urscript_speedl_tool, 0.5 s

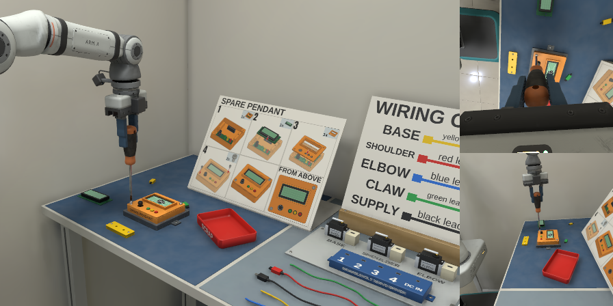R -246 358 1128, 0 100 0, 41 0 91, 31. Camera 566, 1 32 95, 100 -2 0

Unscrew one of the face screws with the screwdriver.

speedl(in_tool([0.000, 0.000, 0.015, 0.00, 0.00, 0.05]), a=5)
rq_move(205)
